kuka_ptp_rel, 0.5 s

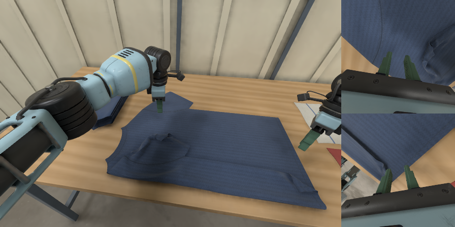R joints -44 142 35 63 -39 77 -46, 555 -379 907, -25 21 -94, 73 -61 -33, 30. L joints 109 6 -80 38 79 -90 -49, 673 129 906, 1 0 -100, -98 -18 -1, 30. Torso joints 417. Base. Head 8 43. Camera 189 12 1330, 72 11 -68, 15 -99 0

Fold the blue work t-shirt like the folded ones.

R: PTP_REL {A1 0.60, A2 -0.46, A3 -0.18, A4 1.04, A5 -0.24, A6 -0.36, A7 0.31}
L: PTP_REL {A1 -0.02, A2 0.90, A3 0.02, A4 2.07, A5 -0.02, A6 -0.23, A7 1.13}
SET_base({forward 138.6, left 16.8, turn_left -0.09})
